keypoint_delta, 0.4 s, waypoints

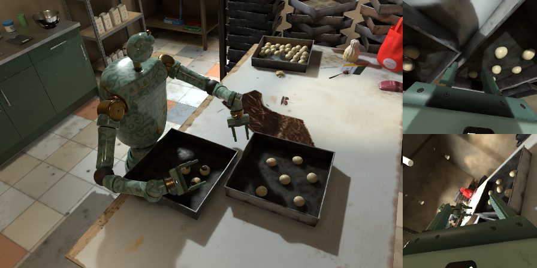R -71 968 863, 93 -9 36, 30 75 -59, 89. L 143 1057 1167, 15 90 -42, 98 -18 -3, 53. Base. Camera 1211, -4 66 75, 100 6 0

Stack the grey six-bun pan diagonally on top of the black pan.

R595496513531533463489523485 L532503527511474472561514540 B500500500
